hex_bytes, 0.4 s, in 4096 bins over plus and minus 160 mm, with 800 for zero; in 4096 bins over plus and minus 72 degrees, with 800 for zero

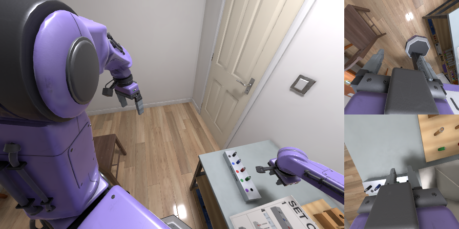R 495 590 196, 34 94 4, 13 0 -99, 32. L -185 336 412, 0 100 0, 86 0 -51, 94. Base. Camera 758, 0 68 73, 100 0 0

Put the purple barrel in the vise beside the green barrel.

BF6A3096E80C7FB7E7A85800800800800800800000800800800
